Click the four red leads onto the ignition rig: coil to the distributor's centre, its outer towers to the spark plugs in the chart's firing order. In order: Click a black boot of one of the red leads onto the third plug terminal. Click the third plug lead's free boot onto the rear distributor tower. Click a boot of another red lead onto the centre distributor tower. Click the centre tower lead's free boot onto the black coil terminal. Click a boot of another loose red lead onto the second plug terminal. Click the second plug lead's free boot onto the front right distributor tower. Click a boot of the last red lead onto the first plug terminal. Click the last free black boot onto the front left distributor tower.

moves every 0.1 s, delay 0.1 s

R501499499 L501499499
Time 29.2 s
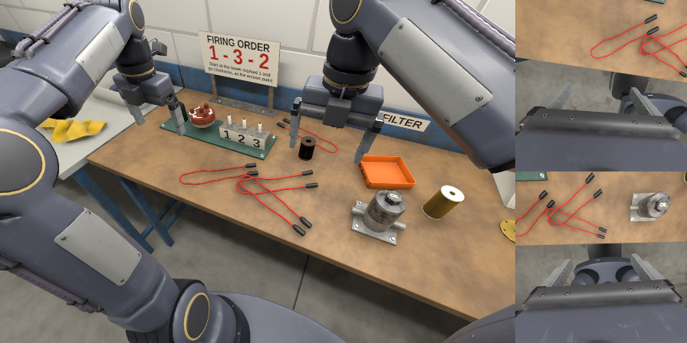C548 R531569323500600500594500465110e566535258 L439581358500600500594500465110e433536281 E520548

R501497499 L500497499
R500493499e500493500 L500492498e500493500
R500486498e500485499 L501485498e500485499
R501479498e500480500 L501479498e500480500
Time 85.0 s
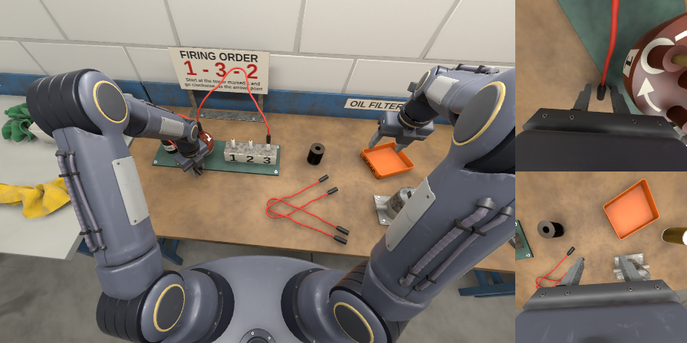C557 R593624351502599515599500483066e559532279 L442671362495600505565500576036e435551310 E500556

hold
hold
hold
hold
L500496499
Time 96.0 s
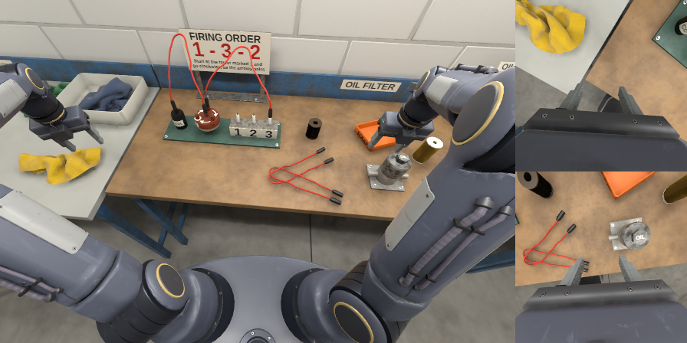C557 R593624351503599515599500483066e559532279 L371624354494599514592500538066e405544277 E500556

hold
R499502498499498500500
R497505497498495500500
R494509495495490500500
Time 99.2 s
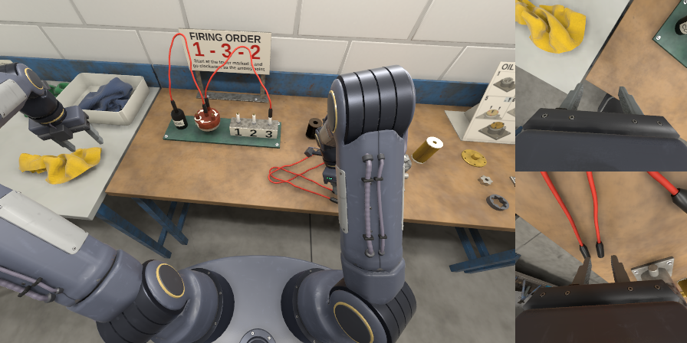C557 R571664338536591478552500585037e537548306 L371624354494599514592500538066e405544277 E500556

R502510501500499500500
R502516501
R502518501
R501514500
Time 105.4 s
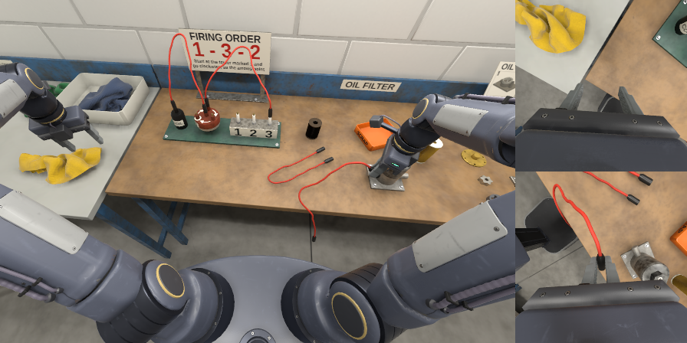C557 R584632334490599506551500586014e572531267 L371624354494599514592500538066e405544278 E500556

hold
hold
hold
hold
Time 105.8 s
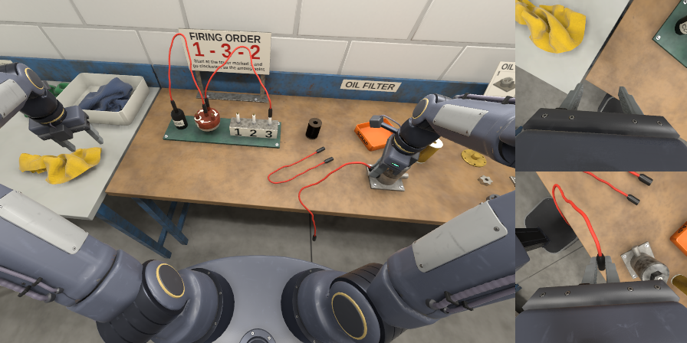C557 R584632334490599506551500586014e572531267 L371624354494599514592500538066e405544278 E500556

hold
hold
hold
hold
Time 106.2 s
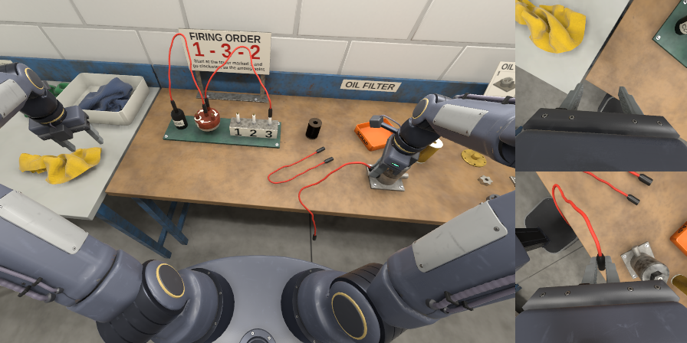C557 R584632334490599506551500586014e572531267 L371624354494599514592500538066e405544278 E500556

hold
hold
R500496499
R500491499501500502500
R499483500503498506500
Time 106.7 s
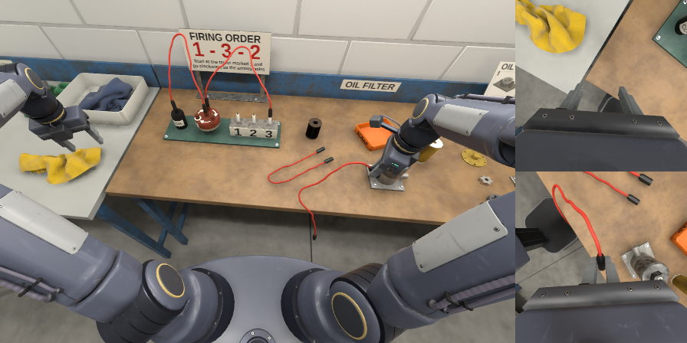C557 R584631334490599506551500586014e572531267 L371624354494599514592500538066e405544278 E500556

R497475499505496510500
R496466500507493514500
R495459500509490518500
R494456500509489521500
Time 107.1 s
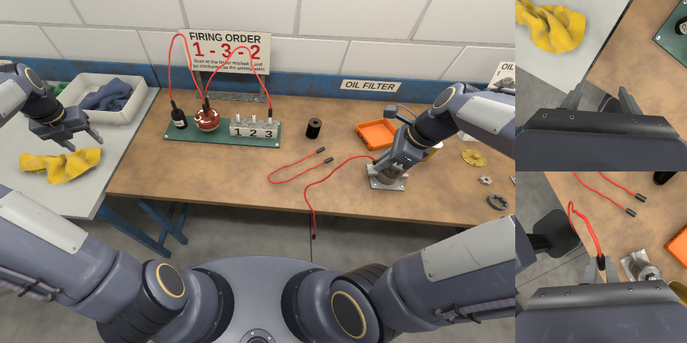C557 R583622334477597511545501589014e575531260 L371624354494599514592500538066e405544278 E500556

R492455500508489522500
R491453501509491524500
R489452503509494525500
R486451504508498526500
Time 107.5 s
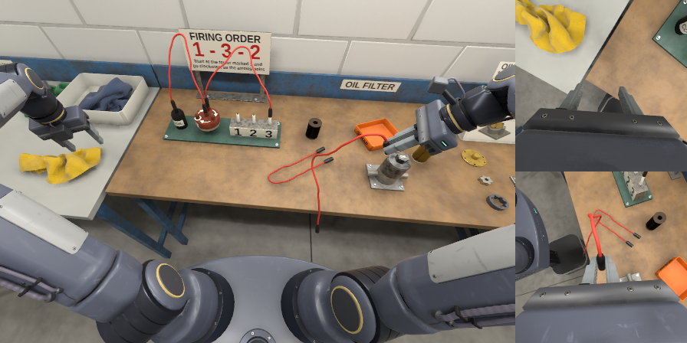C557 R580602335446582517531500595014e577532258 L370624354494599514592500538066e405544278 E500556

R484452505507500526500
R479457508507501523500
R474465512506502519500
R465475518504503514500
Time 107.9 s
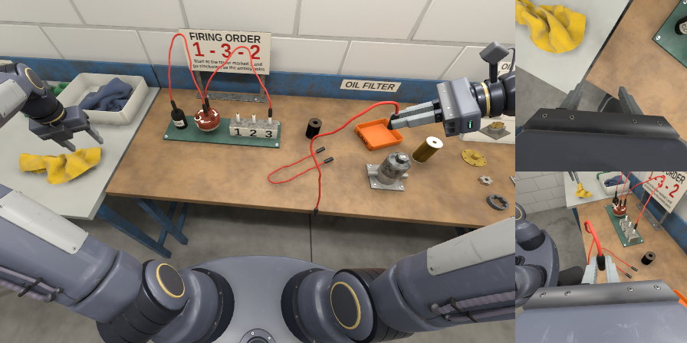C557 R574584337422559524529500596014e577532260 L370624354494599514592500538066e405544278 E500556

R458486523502503509500
R452494528
R449499531500502501500
R448502531500503500500e489498514
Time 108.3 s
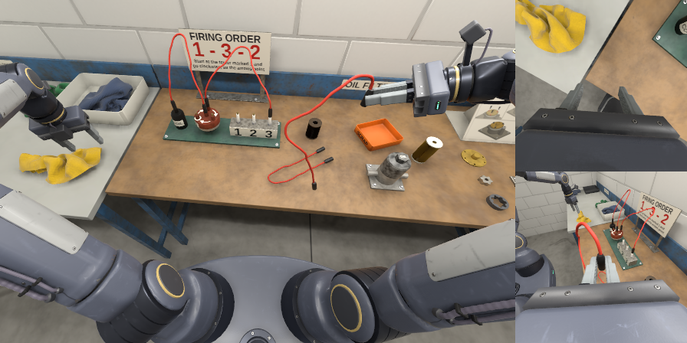C557 R558575346414542529532500595014e576532261 L370624354494599514592500538066e405544278 E500556

R448502530500505500500
R448502527500508500500
R452503523500512500500
R454504519501518500500
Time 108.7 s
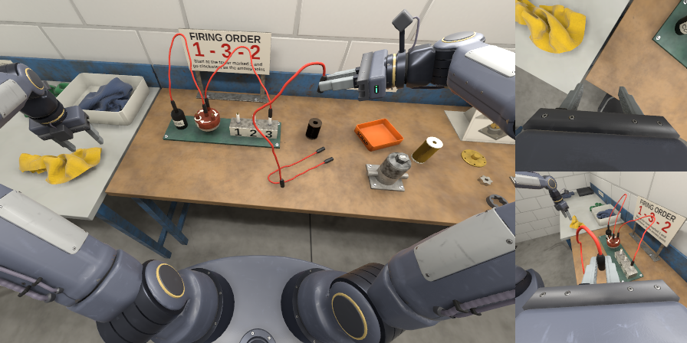C557 R536576360416542533537501593014e572531266 L371624354494599514592500538066e405544277 E500556

R457505514501523500500
R460506510500526499500
R463506508500527499500
R467507508500525500500
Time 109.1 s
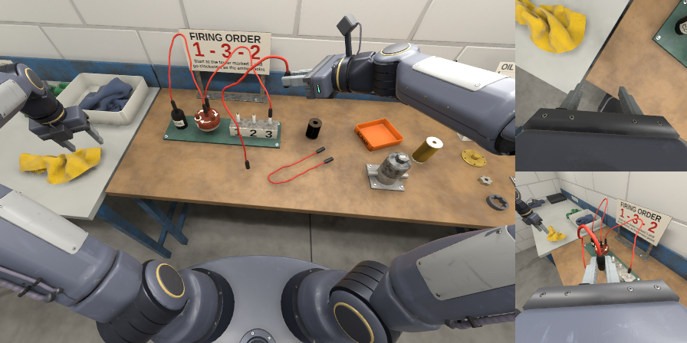C557 R514578368430543558564501577014e571530261 L371624354494599514592500538066e405544278 E500556

R472508507500521500500
R477511506501518500500
R480517506502514500500
R486526508501510500500
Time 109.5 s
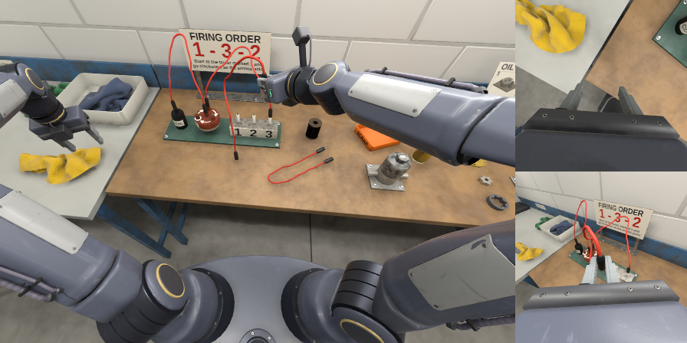C557 R502582372452543577585500553014e562528262 L371624354494599514592500538066e405544278 E500556

R494533511500506500500e490505529
R498539513e499509537
R499542517500501501500
R498545522500502501500
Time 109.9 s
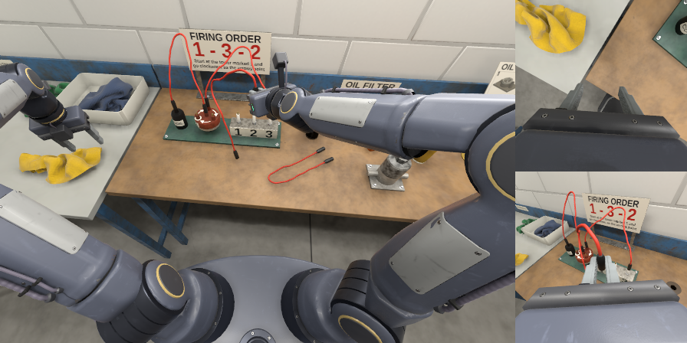C557 R497596377461543582590500543014e556530273 L371624354494599514592500538066e405544278 E500556

R497547529500503500500
R496546534500504500500
R496544538500504500500
R497539540501504500500
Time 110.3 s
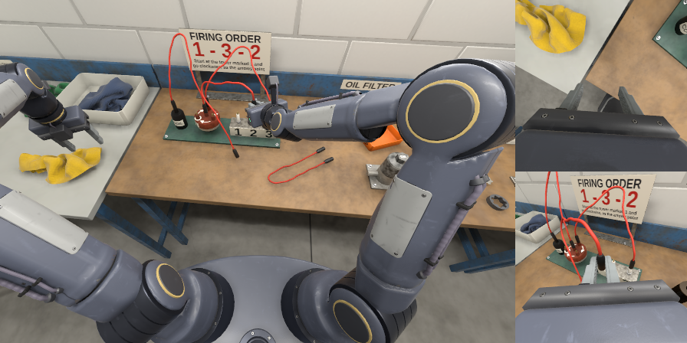C557 R496616389464543583592500540014e552538294 L371624354494599514592500538066e405544277 E500556

R498532539501503500500
R500525535500503500500
R502518528
R502513522
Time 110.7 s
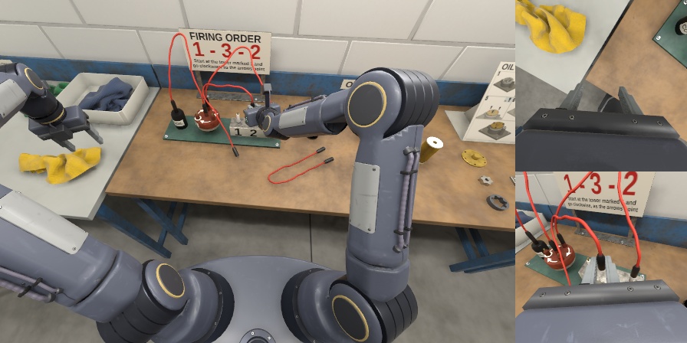C557 R494630404468542585593500536014e545551310 L371624354494599514592500538066e405544277 E500556

R503508515
R502504508
hold
R501499500
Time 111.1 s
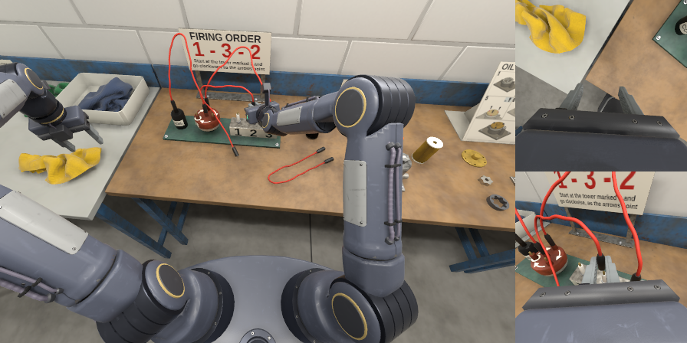C557 R495636413469543585594500535014e545557315 L371624354494599514592500538066e405544277 E500556

hold
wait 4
R502498498
hold
hold
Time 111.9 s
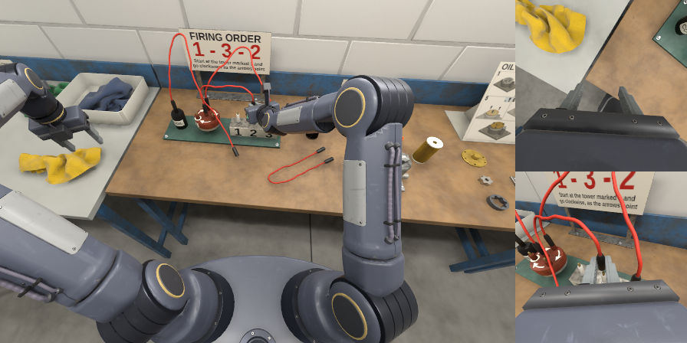C557 R495635413469543585594500535014e545557315 L371624354494599514592500538066e405544277 E500556

hold
R501501500
R502504499
R502507499501500500500
R502509499
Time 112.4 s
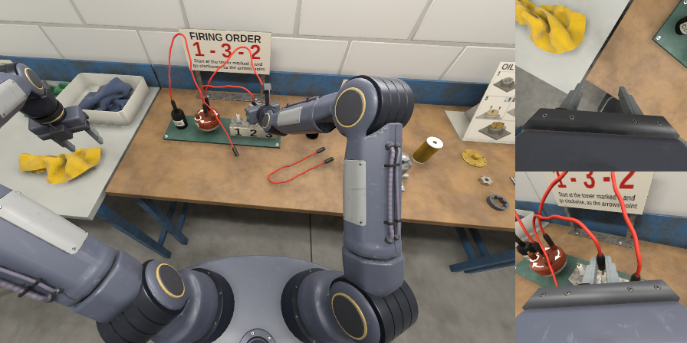C557 R495636413469543585594500534014e545557316 L371624354494599514592500538066e405544277 E500556

R501509499
R501508499
R501509499
R501511500
